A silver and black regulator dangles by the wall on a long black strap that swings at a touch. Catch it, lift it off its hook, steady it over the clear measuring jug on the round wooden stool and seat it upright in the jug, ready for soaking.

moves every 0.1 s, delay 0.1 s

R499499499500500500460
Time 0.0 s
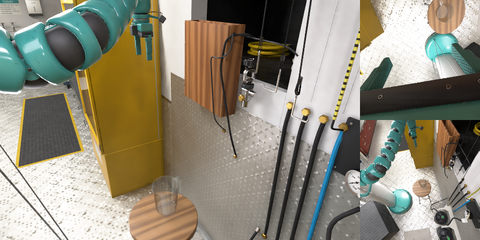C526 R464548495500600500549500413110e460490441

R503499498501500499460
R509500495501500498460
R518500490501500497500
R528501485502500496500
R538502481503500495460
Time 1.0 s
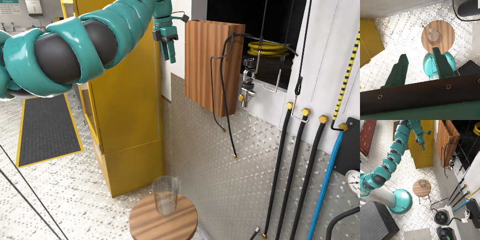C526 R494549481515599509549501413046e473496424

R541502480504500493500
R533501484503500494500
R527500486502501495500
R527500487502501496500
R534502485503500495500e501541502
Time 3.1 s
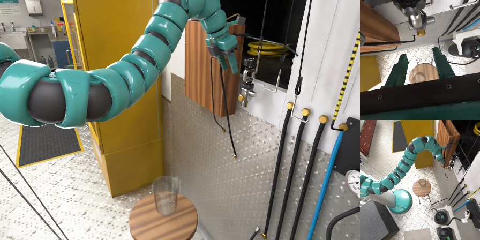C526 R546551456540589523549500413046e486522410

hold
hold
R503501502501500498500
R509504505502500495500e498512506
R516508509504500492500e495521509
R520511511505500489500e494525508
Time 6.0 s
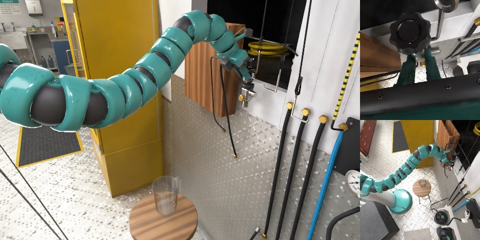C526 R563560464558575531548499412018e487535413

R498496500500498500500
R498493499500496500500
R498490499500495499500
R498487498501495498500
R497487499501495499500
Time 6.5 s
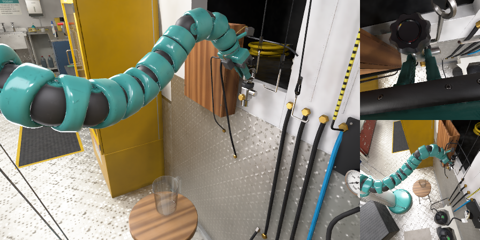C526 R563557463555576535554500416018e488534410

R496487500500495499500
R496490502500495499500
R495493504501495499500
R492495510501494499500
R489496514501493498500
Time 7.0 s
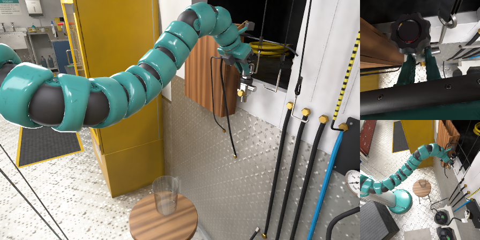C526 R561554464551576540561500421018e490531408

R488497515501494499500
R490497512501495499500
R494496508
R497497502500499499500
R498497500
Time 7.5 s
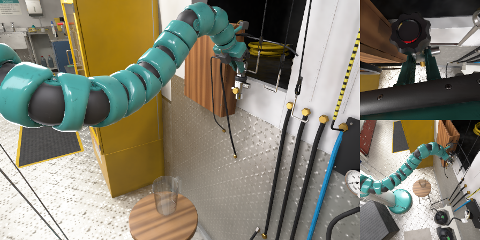C526 R558554470548576544568500426018e490531409

hold
hold
hold
R497497501
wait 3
R492498497
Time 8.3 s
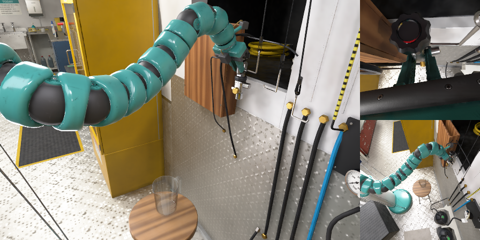C526 R558554470548576544568500426018e490530409

R486498493
R478499489501500499500e475517512
R473500485501500498500
R464508482
R459512478
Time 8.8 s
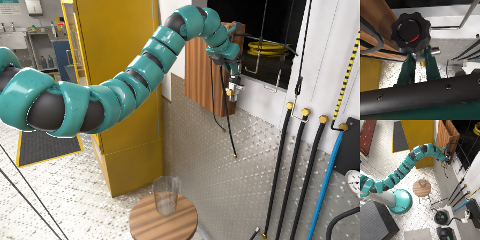C526 R550555466548575545568500427018e479536413

R455520479
R456528482
R459537486499500500500
R461542490
R464544493
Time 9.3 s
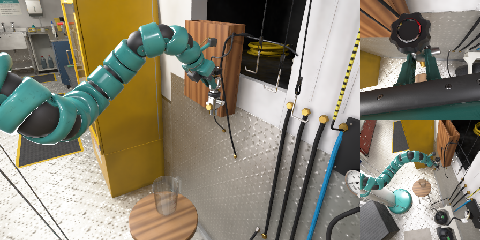C526 R529568455549575545568500427018e449546420

R465546495e467543496
R465545496e472548491
R466544496e468541487
R466545496e464531486
R465545496e463526485
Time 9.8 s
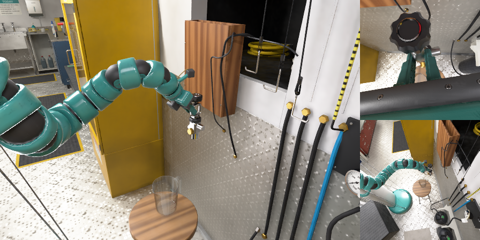C526 R512592452549575545568500427018e429566416

R466544495e465528482
R466544495e469532478
R466544495
R466545495
R466544495501499500500e471522478
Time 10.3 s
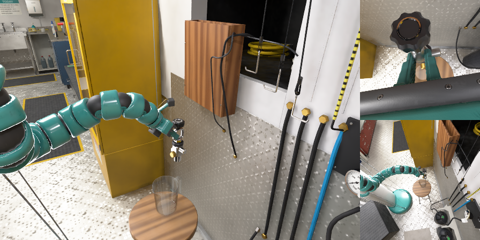C526 R495618449549575545568499427018e411582406

R468542494e476526475
R471538495e481523479
R475532497
R482524497
R488515497
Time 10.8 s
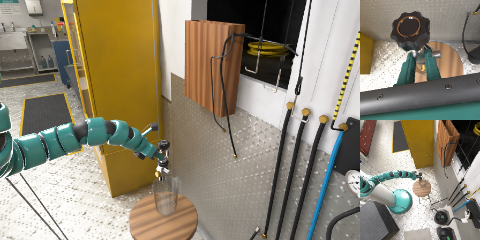C526 R480640447549574546568500427018e398593394

R493506499
hold
hold
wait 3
R499498499
hold
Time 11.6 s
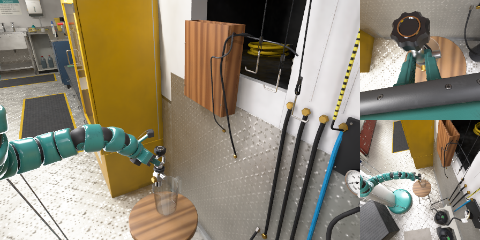C526 R477645446548575545568500427018e396595393

hold
hold
R502498504501500499500
R506500510502500498500
R511504515502500497500
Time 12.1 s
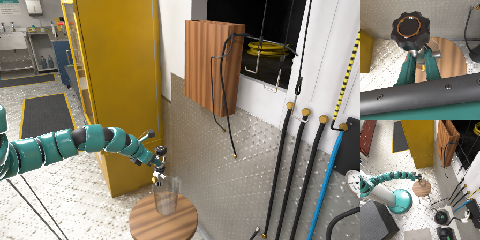C526 R478645448549574546569500427018e396595393

R513507517503500497500
R511512515
R506519510502500498500
R503524504
R499529500
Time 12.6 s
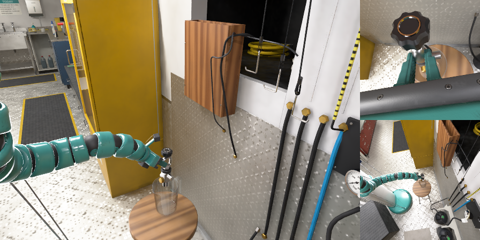C526 R484654455552570549569500427017e403601395

R499532499
R499532499
R499532498
R498530498
R497525498
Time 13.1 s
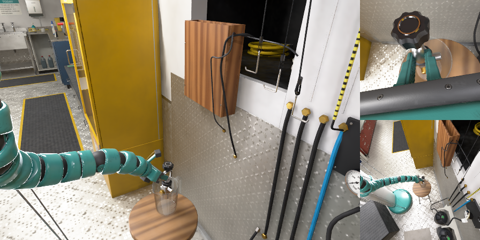C526 R484673455552570549569500427018e407610392

R498518499
R499512499
R500507499
R498506500
R499505500
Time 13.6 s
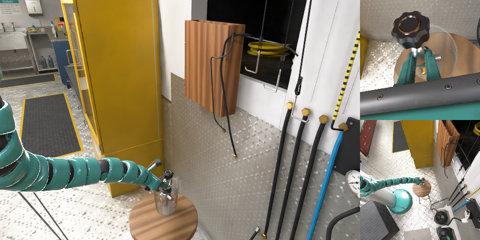C526 R483683455551571549569500427018e411614392

R500504500
R500503500
R499501500500500500500
hold
hold
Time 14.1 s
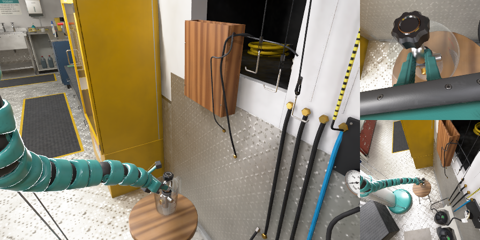C526 R484685455552570549569500427018e413615392

R497501498
R495501496499500501500
R493501495
R494501496498500502500
hold
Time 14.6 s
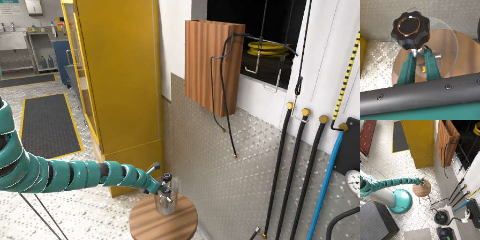C526 R482686453551571548568500427017e410615390

R498500499499500501500
hold
hold
R499502500499500501514
R499502500499500501509
hold
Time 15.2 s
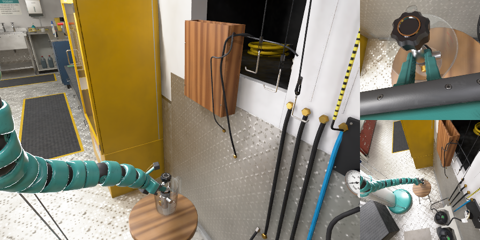C526 R482686453551571548568500427018e410615390

hold
R500501501499500501500
hold
R499498500
R496493496
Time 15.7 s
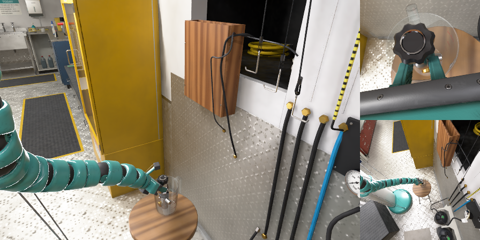C526 R482686453550572547568500427027e411615391

R492487493
R487482489
R482479486
R481473484
R481470483
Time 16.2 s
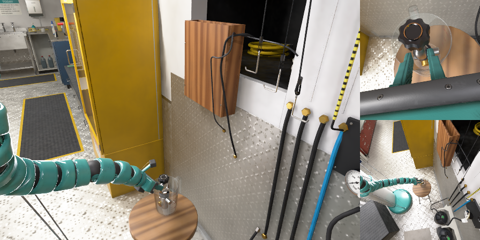C526 R477679449550572548569500427027e403613387

R481469484
R482470485
R486477487
R491485491
R495493496
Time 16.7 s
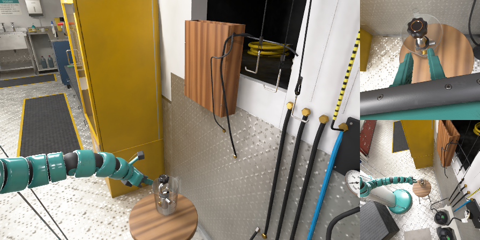C526 R468663440550572548569500427027e388604381

hold
R499500500
hold
hold
hold
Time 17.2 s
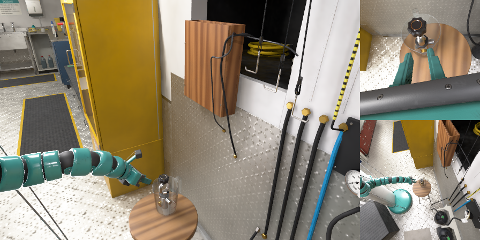C526 R467662439551572547568500427027e388603381

hold
hold
hold
hold
hold
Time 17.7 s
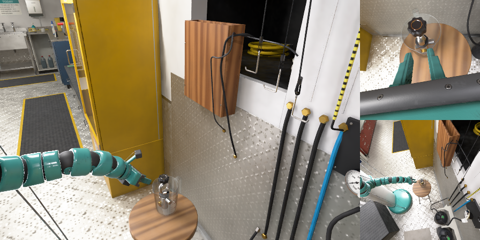C526 R467662439550572547568500427027e388603381

done
